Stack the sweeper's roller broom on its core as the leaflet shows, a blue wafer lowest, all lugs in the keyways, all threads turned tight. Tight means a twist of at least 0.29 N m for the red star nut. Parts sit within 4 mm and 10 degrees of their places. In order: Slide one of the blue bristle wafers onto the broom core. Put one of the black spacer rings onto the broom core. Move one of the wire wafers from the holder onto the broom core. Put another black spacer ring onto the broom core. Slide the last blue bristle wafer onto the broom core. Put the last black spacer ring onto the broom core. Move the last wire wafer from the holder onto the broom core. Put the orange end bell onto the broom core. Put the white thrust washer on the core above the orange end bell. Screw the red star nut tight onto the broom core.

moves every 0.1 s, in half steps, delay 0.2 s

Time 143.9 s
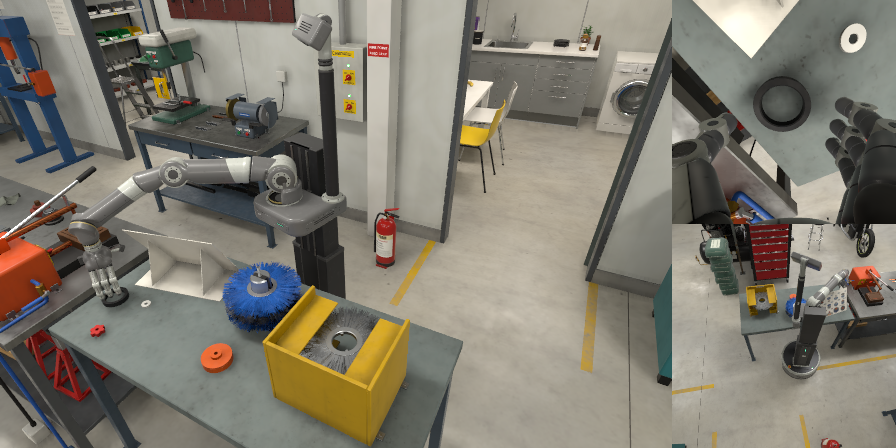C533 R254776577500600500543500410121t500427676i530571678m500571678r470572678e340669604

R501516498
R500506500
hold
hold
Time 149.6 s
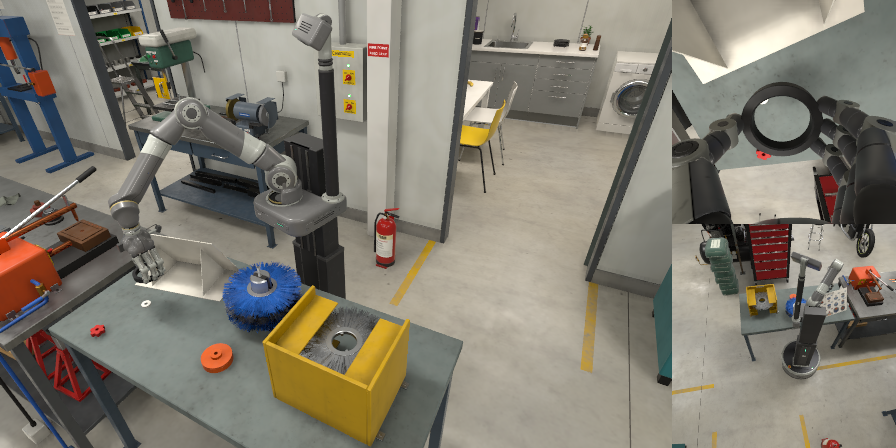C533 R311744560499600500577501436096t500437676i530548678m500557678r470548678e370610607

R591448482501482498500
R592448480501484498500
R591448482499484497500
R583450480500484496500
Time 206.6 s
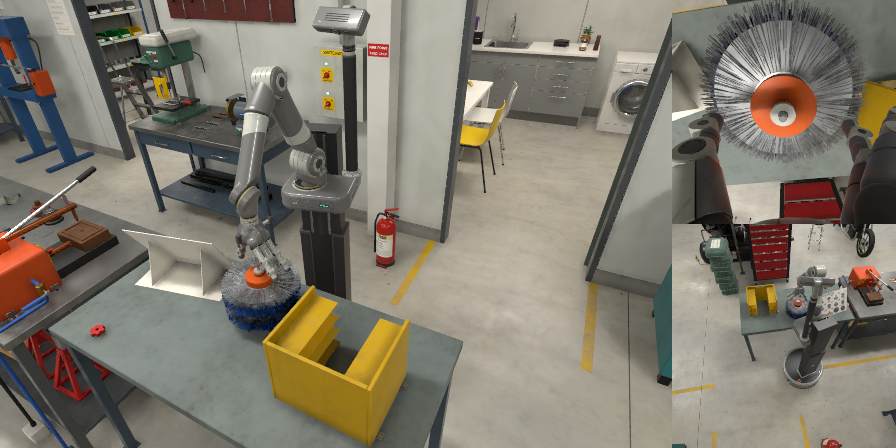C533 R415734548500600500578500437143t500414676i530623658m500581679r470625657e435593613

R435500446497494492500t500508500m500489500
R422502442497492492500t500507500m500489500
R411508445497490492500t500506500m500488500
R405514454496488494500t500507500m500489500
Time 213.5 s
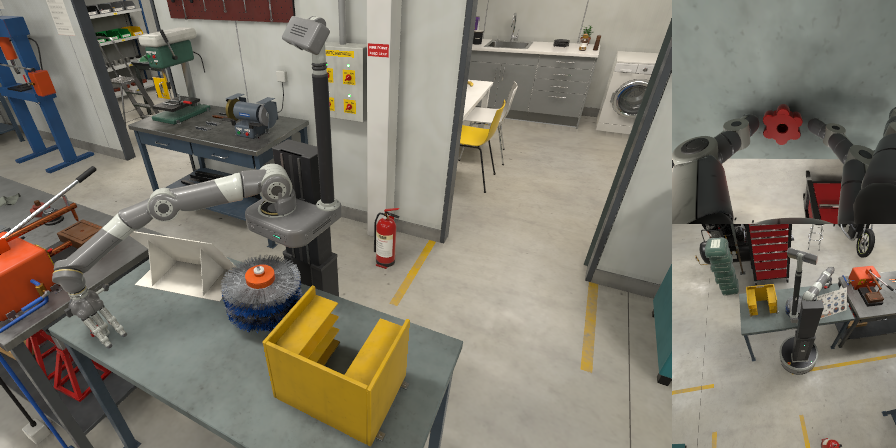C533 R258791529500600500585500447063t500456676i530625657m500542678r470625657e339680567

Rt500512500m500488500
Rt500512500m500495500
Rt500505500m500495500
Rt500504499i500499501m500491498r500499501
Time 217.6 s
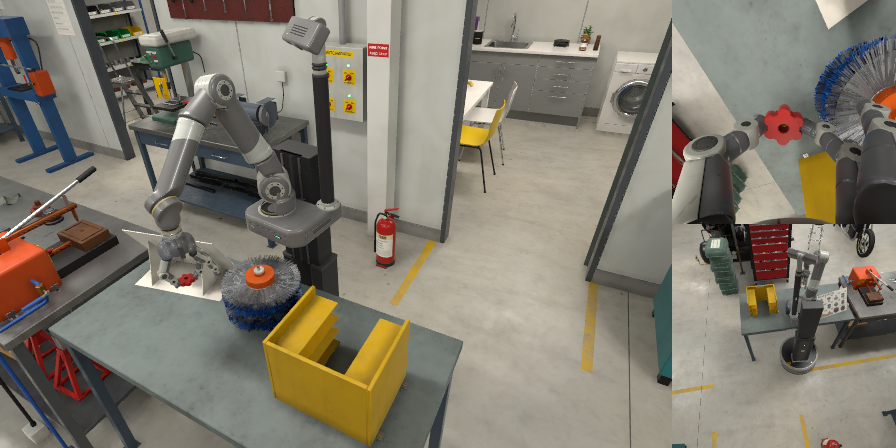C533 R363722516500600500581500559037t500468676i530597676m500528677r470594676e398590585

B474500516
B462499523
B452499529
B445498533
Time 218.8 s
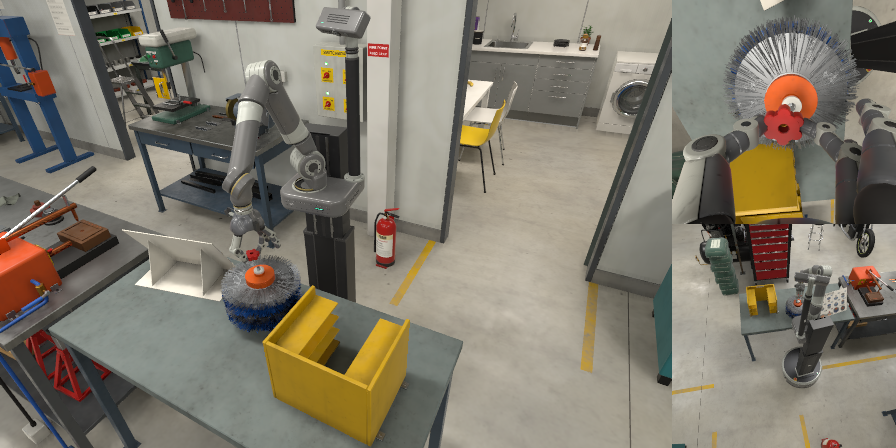C533 R416722550500600500565501576037t500468676i530597676m500528677r470594676e432590624

hold
hold
hold
hold
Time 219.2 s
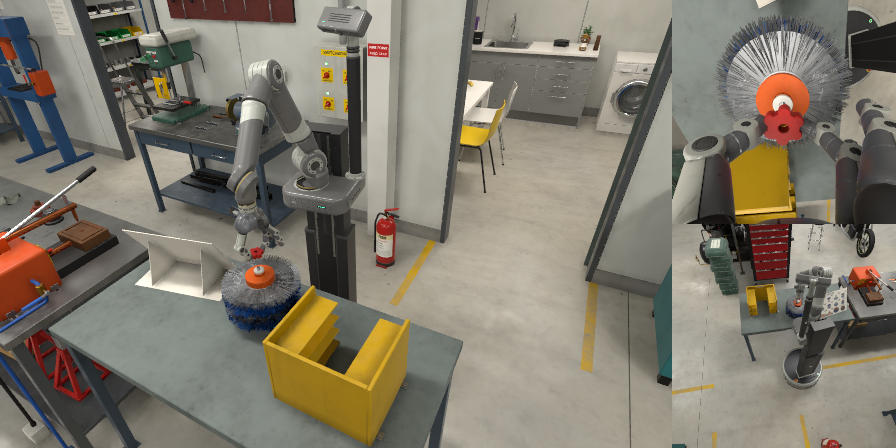C533 R416722550500600500565500576037t500468676i530597676m500528677r470594676e432590625

hold
hold
hold
hold
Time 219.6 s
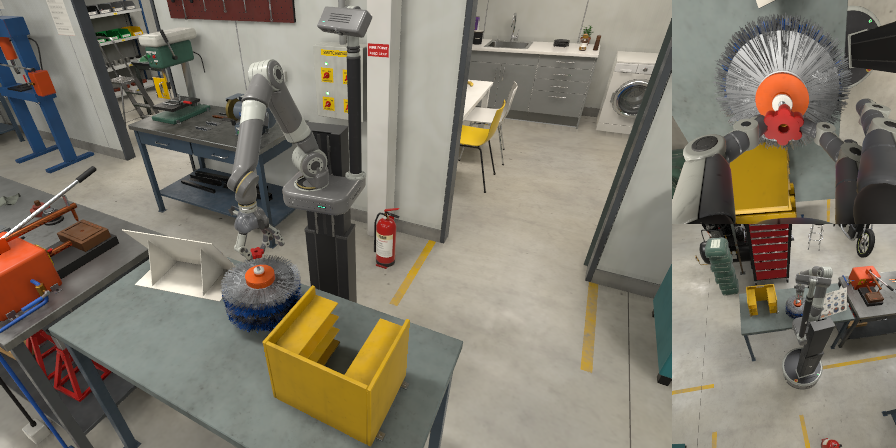C533 R416722550500600500565500576037t500468676i530597676m500528677r470594676e433590625

R500506500
R499512497
R499514497
R500516500
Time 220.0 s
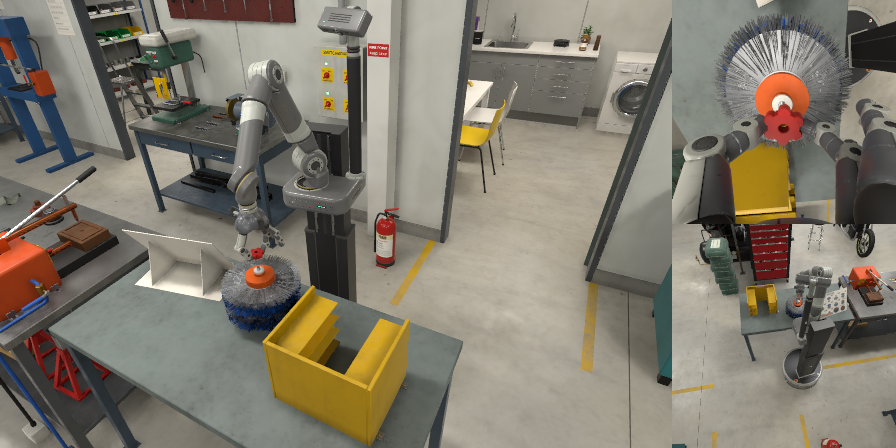C533 R416723550500600500565500576037t500468676i530597676m500528677r470594676e432591624

R500516500
R501512498
R501506498
hold
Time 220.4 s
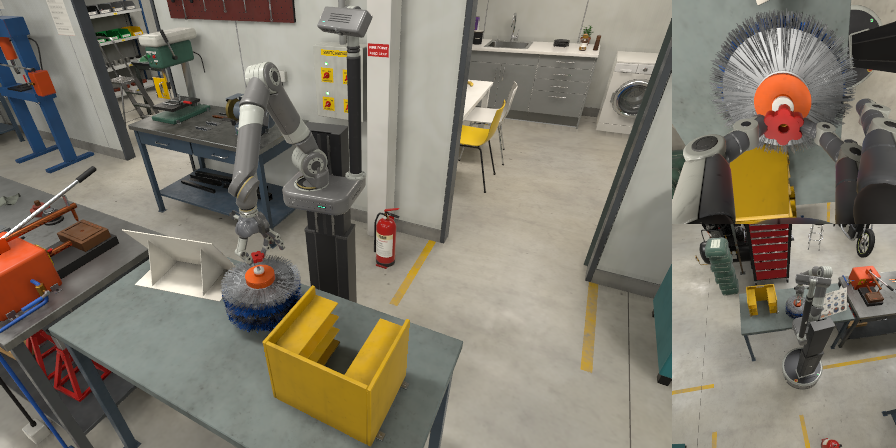C533 R416727550500600500565500576037t500468676i530597676m500528677r470594676e429592622

hold
R497504501500498500500
R498508499
R498514499500498500500
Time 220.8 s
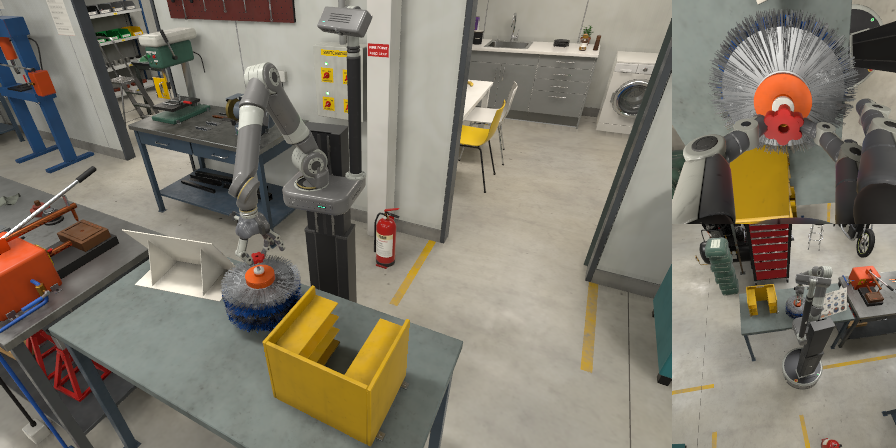C533 R416728550500600500564500577037t500468676i530597676m500528677r470594676e429592622

R498520499
R500522500498498499500
R500520500
R499516502
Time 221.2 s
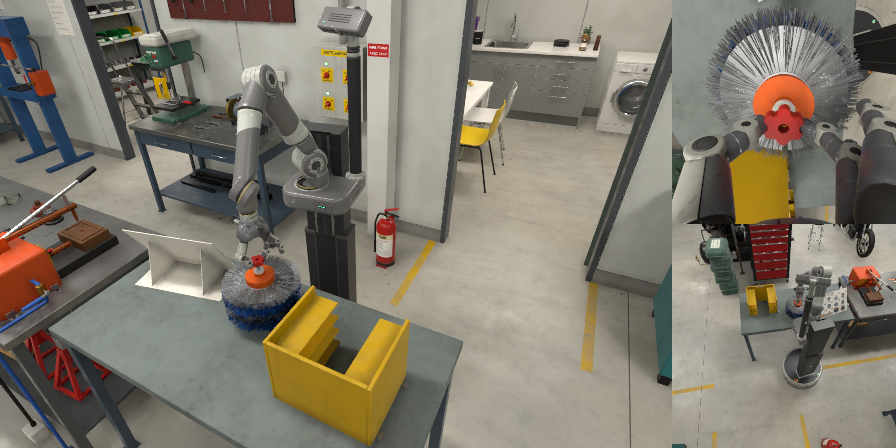C533 R416731550500600500563500578037t500468676i530597676m500528677r470594676e426594620

R499512502
R500508500
R500504500
hold
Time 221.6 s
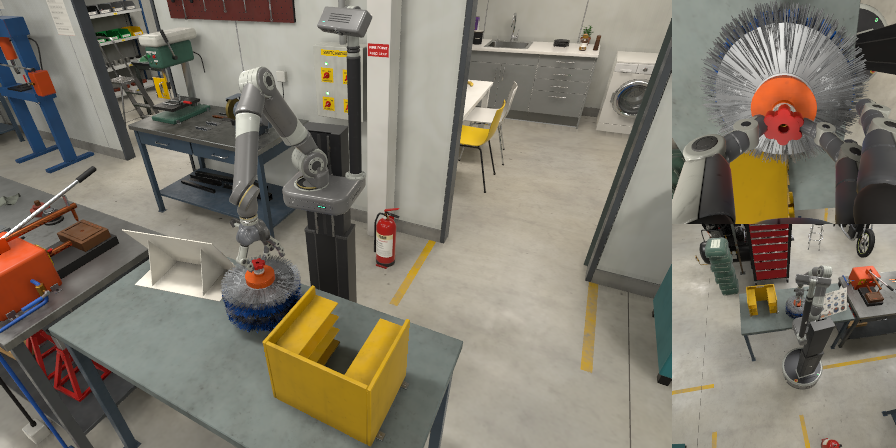C533 R415734550500600499563500578037t500468676i530597676m500528677r470594676e425595619

hold
R500500500500546500500
R500500500500592500500
R500500500502606501500
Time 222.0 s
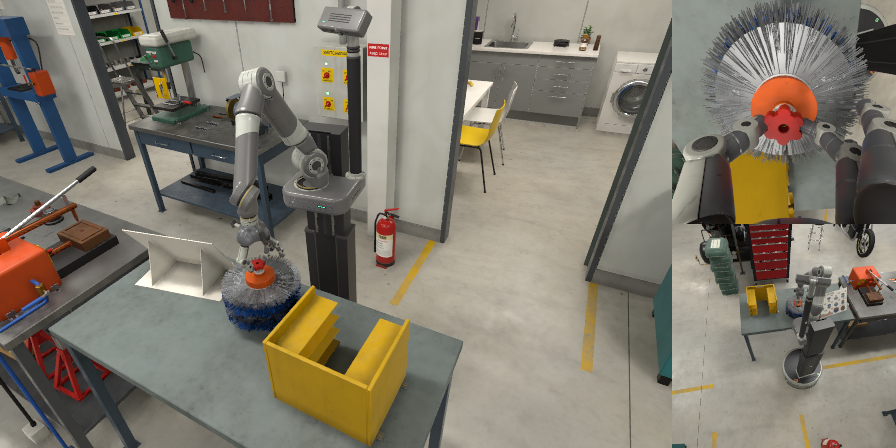C533 R415735550500600499574500568037t500468675i530597676m500529677r470594676e426595618

R500500500500608500500
R500500500500606500500
R500500500500604500500
R500500500500602500500
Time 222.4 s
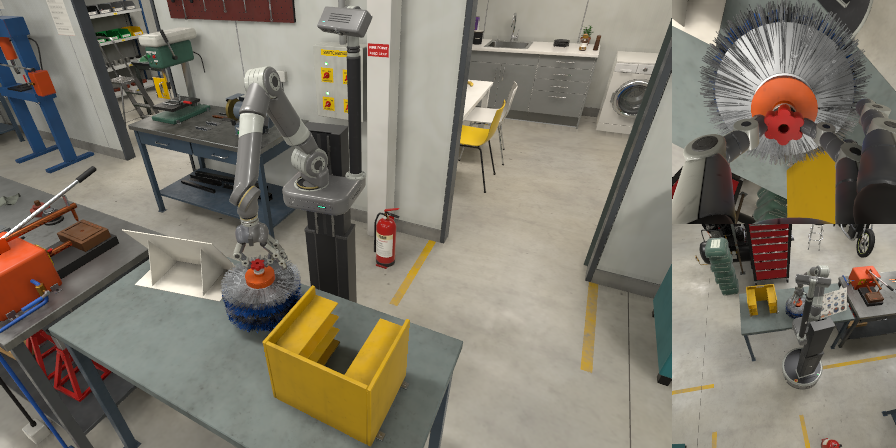C533 R415735550500600500600500491037t500468675i530597676m500528677r470594676e432593615

R500500500500600500500
R499500502500602500500
R499500502500602500500
R500500500500602500500
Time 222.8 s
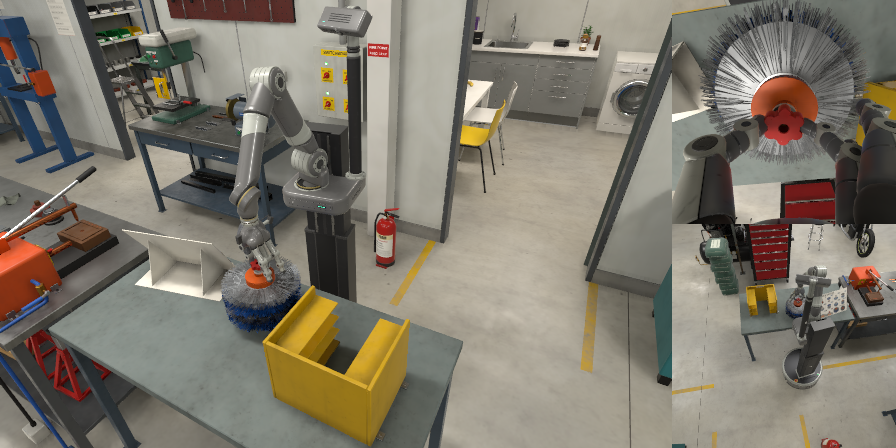C533 R415735550500600500563500422036t500469675i530597676m500529677r470594676e436593613

R499500502500602500500
R499500502500602500500
R502500501500602500500
R501500503500604500500
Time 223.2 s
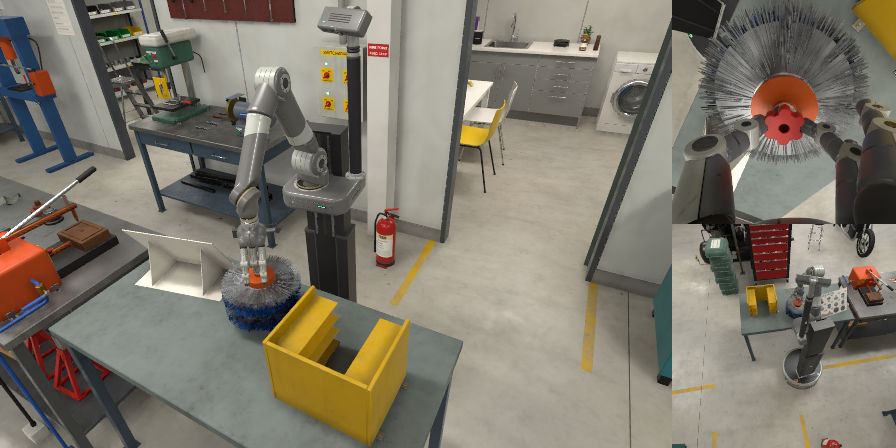C533 R415735550500600500478500402036t500469675i530597676m500529677r470594676e441592611

R501500503500602500500
R502500501500602500500
R502500501500604500500
R502500501500606500500
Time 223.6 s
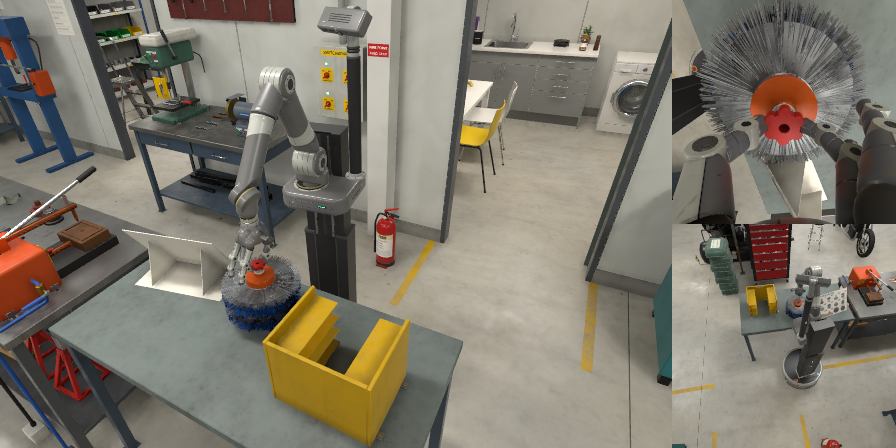C533 R415735550500600500414500448036t500469675i530597676m500529677r470594676e445592609

R502500501500606500500
R502500501500606500500
R502500501500608500500
R502500501500608500500
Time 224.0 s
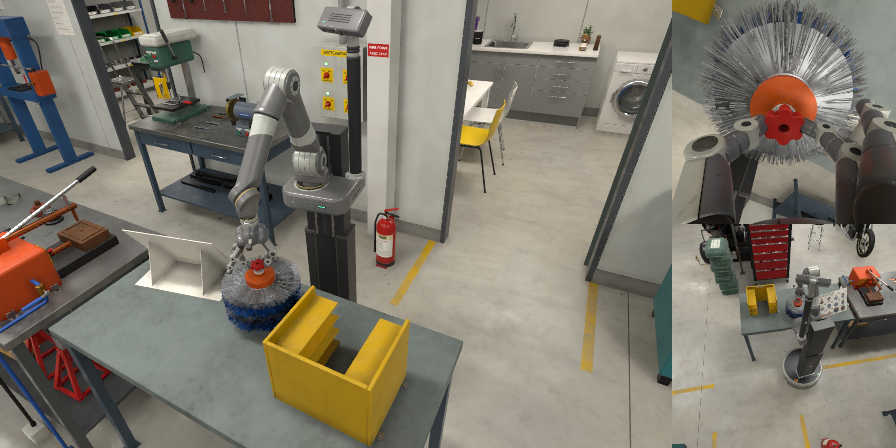C533 R415735550500600500404500529036t500469675i530597676m500529677r470594676e449592607

R502500501500606500500
R502500501500606500500
R502500501500608500500
R502500501500608500500
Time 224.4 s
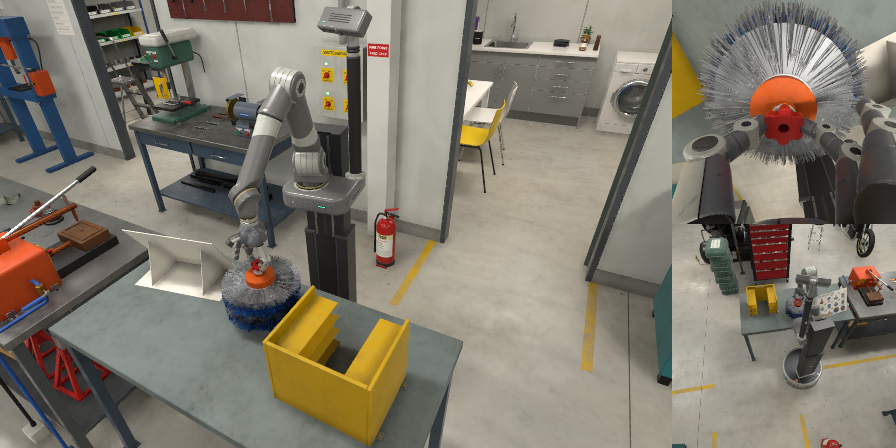C533 R415735550500600500458500591036t500469675i530597676m500529677r470594676e454593604

R500500500500596500500
R500500500500556500500
hold
hold
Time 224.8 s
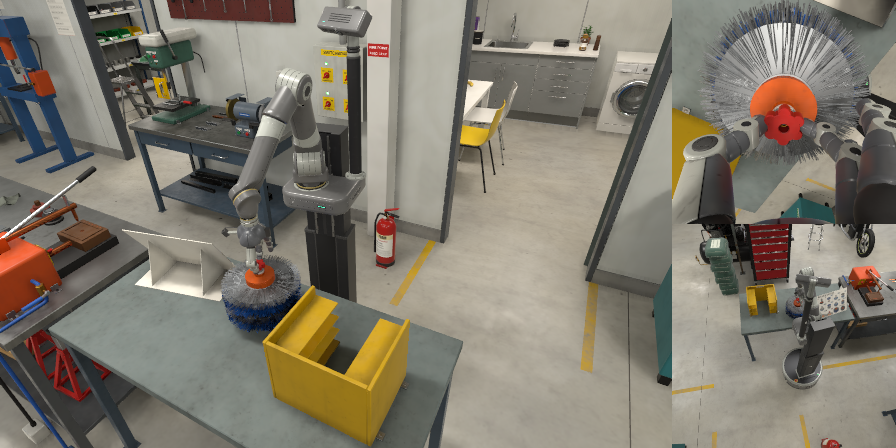C533 R415735550500600500513500599036t500469675i530597676m500529677r470594676e459594602

Rt500524491i500499500m500464485
R500500500500502500500t500512497m500482495
Rt500499500i500501500m500500501
Rt500498500i500501500m500501500
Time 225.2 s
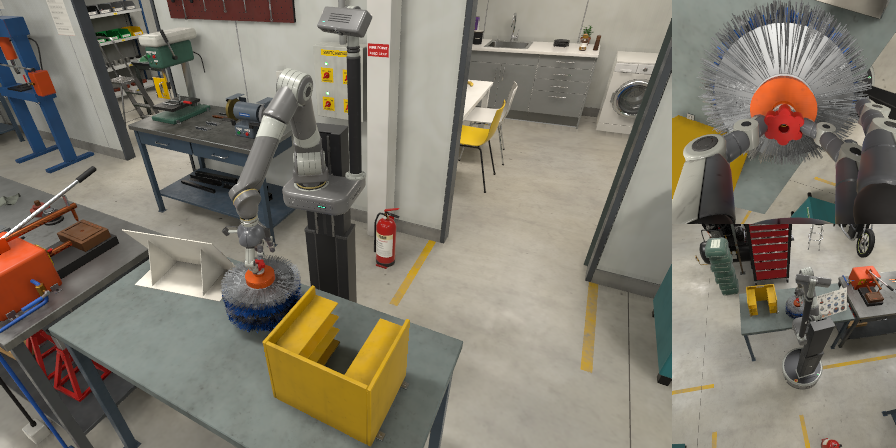C533 R415735550500600500514500599037t500468676i530596676m500529678r470594676e459594602

Rt500497500m500502500
Rt500497500m500503500
Rt500491500i500509495m500509500r500510495
Rt500491500i500515491m500511500r500520489
Rt500493500i500520487m500508500
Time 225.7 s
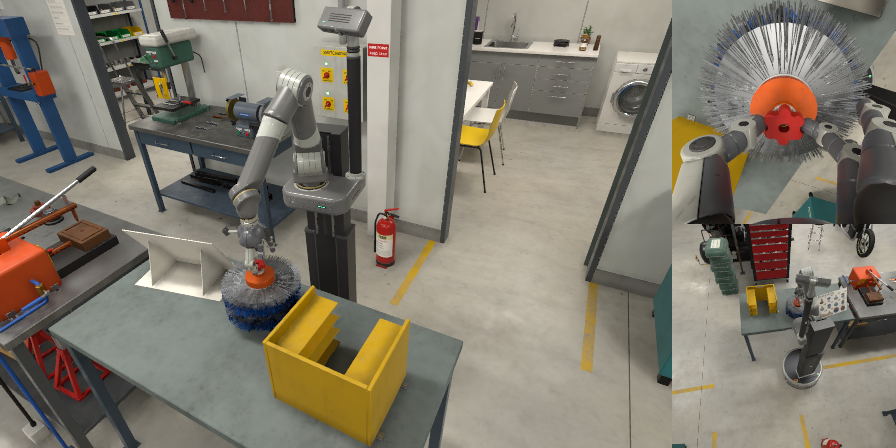C533 R415735550500600500514500599047t500464676i530598675m500534678r470596675e459594602

Ri500518487m500503500r500518488
Ri500513490r500513491
R499496493i500508494r500509493
R497490483r500505496
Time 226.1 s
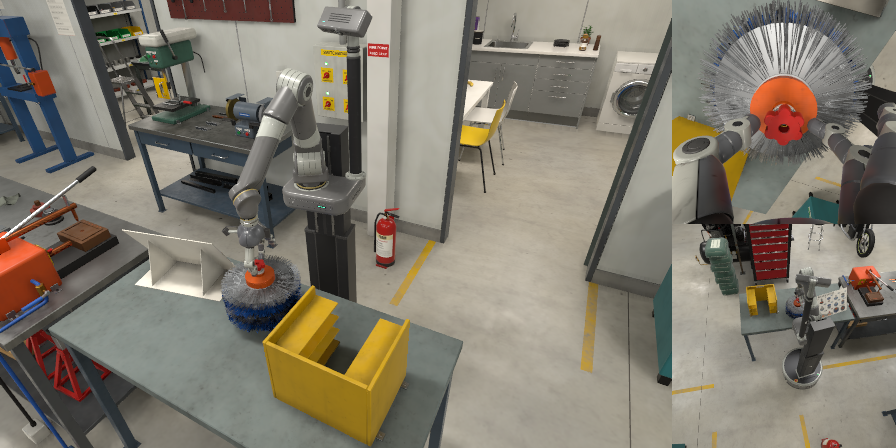C533 R415735550500600500514500599060t500457676i530620661m500541678r470619661e459594602

R499492484i500502498
R500496491
R504500497
R511500496i500504496
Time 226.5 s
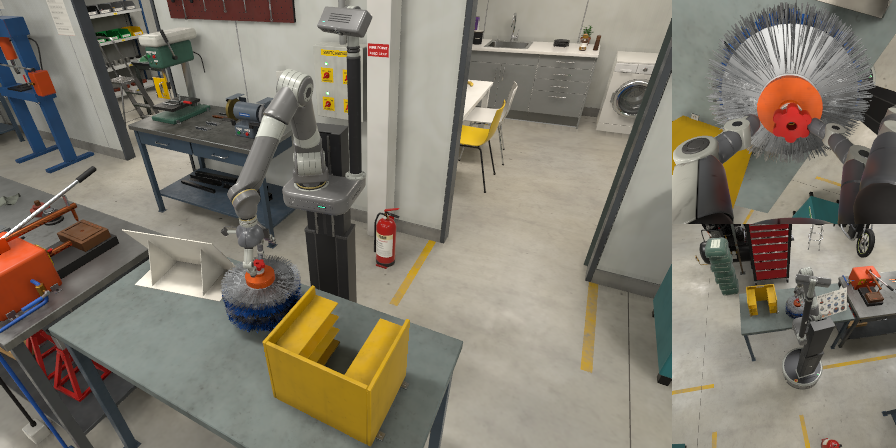C533 R415734547500600500514500599062t500457676i530622659m500542678r470624657e459594601

R520500490i500504496e501498503
R527500482m500498499
R524500469m500497499
R517500455m500496499
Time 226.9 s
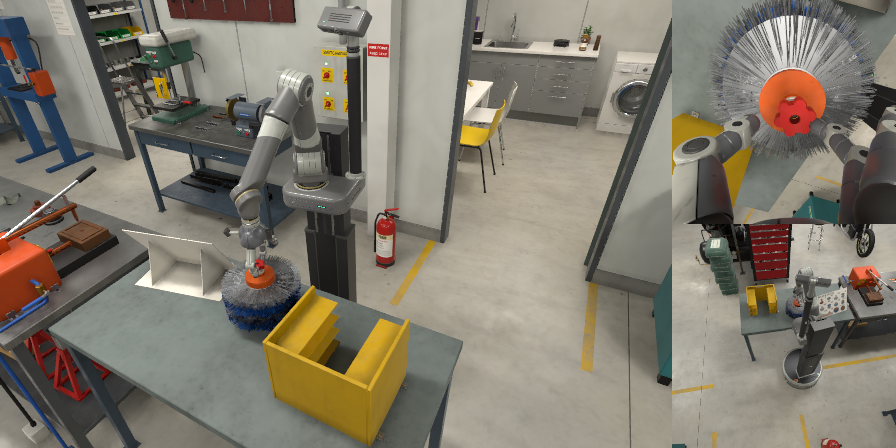C533 R419734545500600500514500599063t500457676i530622660m500544678r470624657e460594601

R503500448m500494499
R483500449
R461500461m500492499
R444502477i500505496m500493500
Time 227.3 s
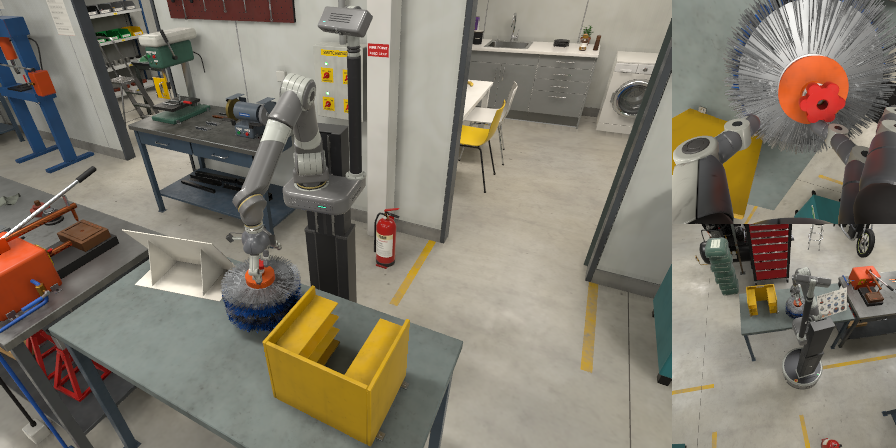C533 R421734535500600500515500599063t500457676i530622660m500543678r470624657e461598595

R442502501
R447500521i500503497m500501501
R461500539m500504501
R477502551i500499500m500506501
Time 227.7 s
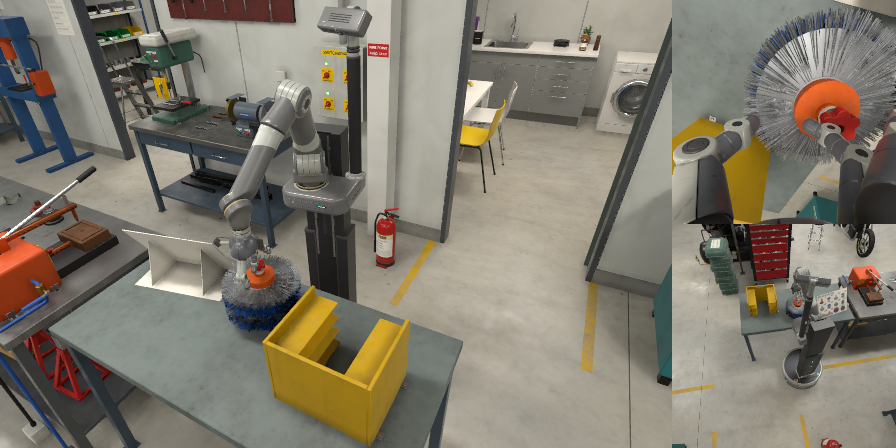C533 R410734533500600500514500599053t500457676i530625656m500533677r470624657e457600592

R498502555m500508502
R520502554m500510502
R542504541i500501500m500512502
R557504524i500500501m500512501
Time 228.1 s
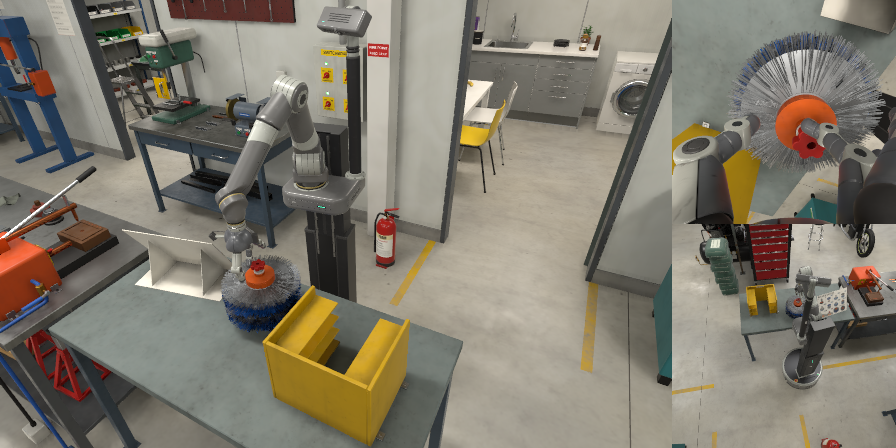C533 R408734545500600499514501599057t500457676i530624657m500538678r470624657e456596598

R556502499i500500501
R548500479
R533500465m500497500
R518500453m500494499
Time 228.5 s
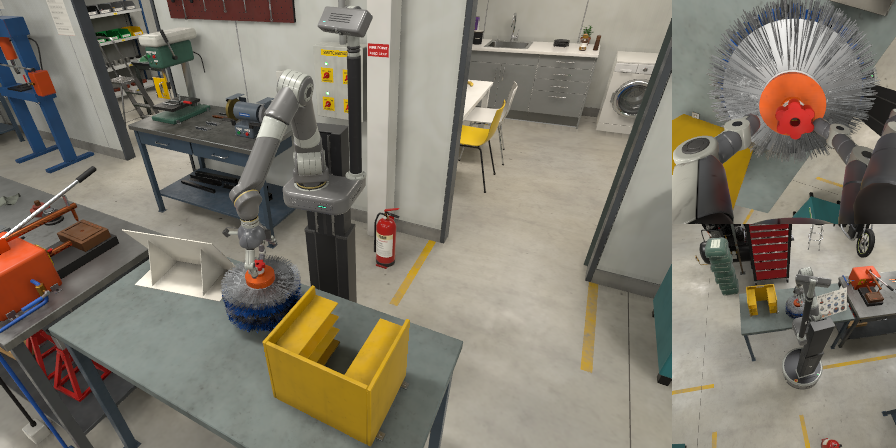C533 R419734545500600500514500599069t500457676i530624657m500550679r470624657e460595601

R498500450m500493499
R478502454m500492499
R459500465m500491499
R440500482m500490499
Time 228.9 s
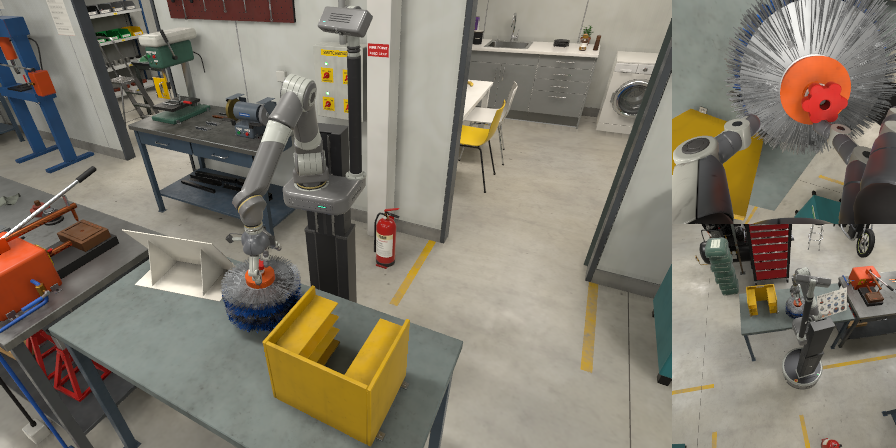C533 R421734534500600500515500599067t500457676i530623658m500548678r470624657e461598594

R437502507m500495500
R447502527
R466502541m500502501
R485502553m500504501
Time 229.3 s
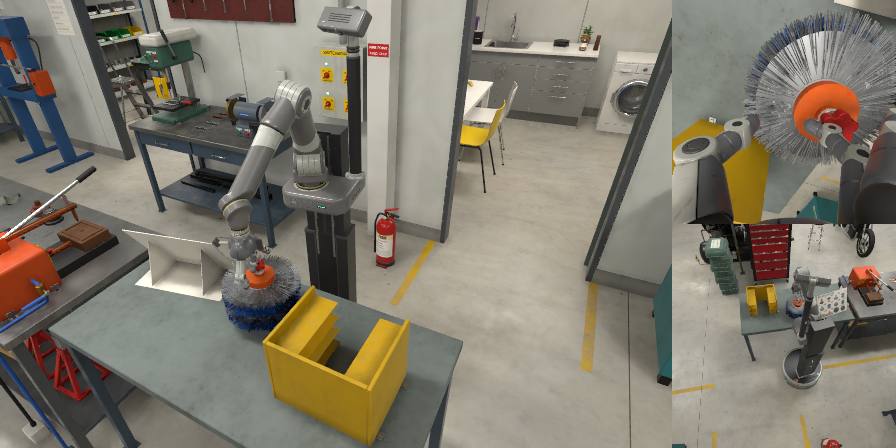C533 R409734534500600500514500599054t500457676i530623658m500535677r470624657e457600591

R505502554500498500500m500507501
R525502550m500510502
R546504538m500513502
R560504518m500511501
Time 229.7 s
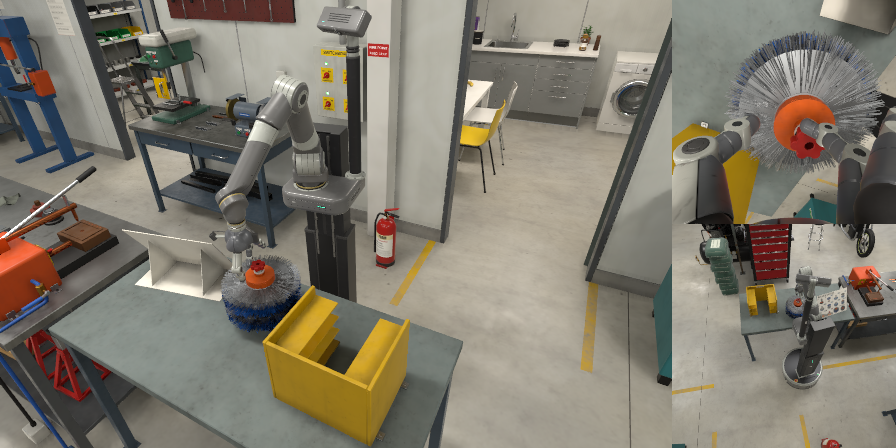C533 R407734544500600500513500599054t500457676i530623658m500535677r470624657e456596597

R556500494m500506500
R546500474m500502500
R531500459m500498500e509508486
R516500450m500494500
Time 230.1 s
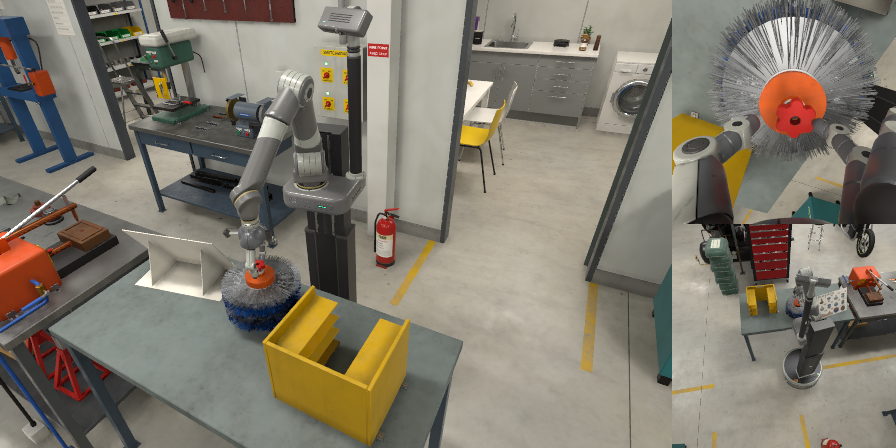C533 R419734544500600500513500599069t500457676i530623658m500550679r470624657e461595600

R493502450m500492500
R473502456m500492499
R453500468m500490499
R437500487m500490499
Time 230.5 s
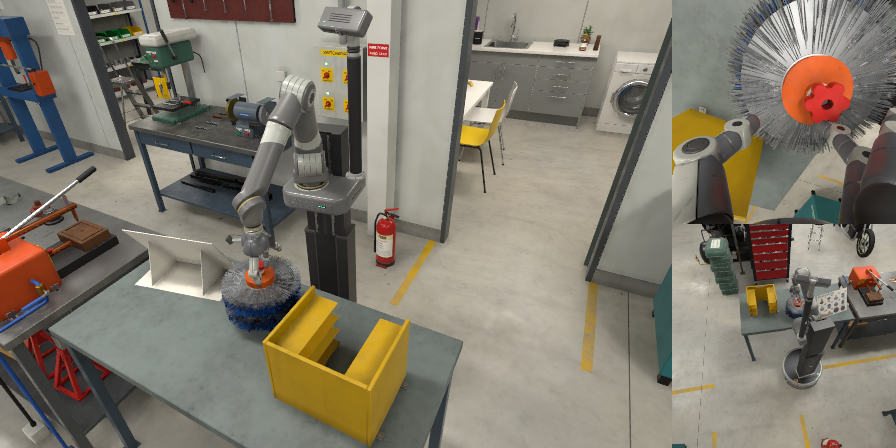C533 R421734534500600501514499599067t500457676i530623658m500547679r470624657e461599594

R438502512
R451502532
R471502546m500502500
R487502554m500505501
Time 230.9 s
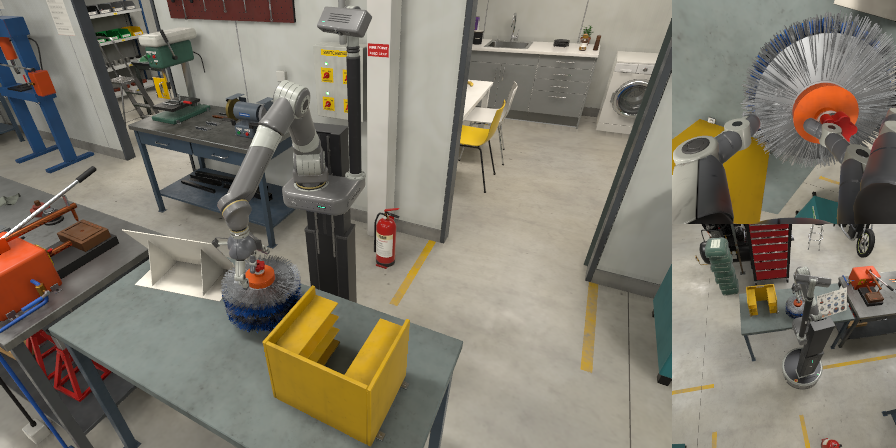C533 R408734535500600500514500599053t500457676i530623658m500534677r470624657e456600592

R508502553m500509502
R530502548m500511502
R546502534m500512502
R547502514m500508501
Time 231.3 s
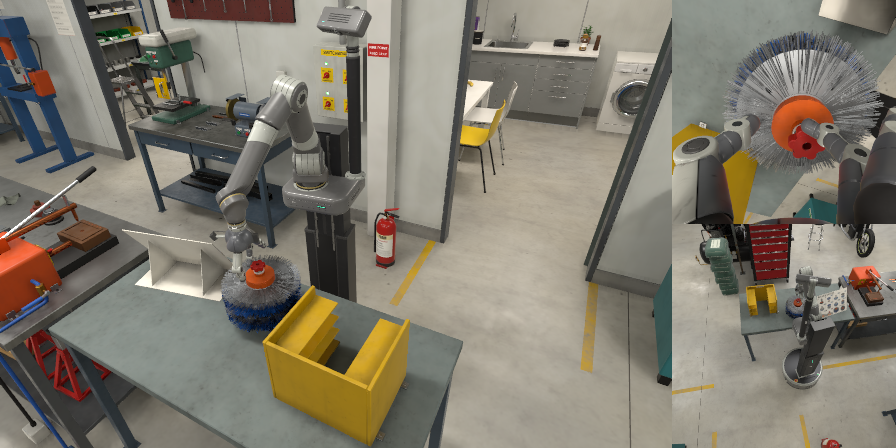C533 R408735545500600500513500599057t500457676i530623658m500537678r470624657e456596598

R537500502m500505500
R523500498m500502500
R511502505m500498499
R497506519m500496499
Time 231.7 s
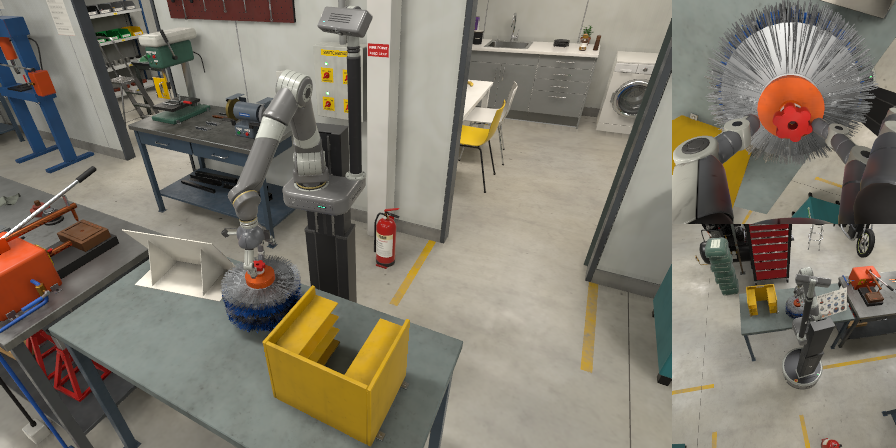C533 R416735547500600500513500599067t500457676i530623658m500547679r470624657e459595601

R490506520m500495499
R492504512m500496500
hold
hold
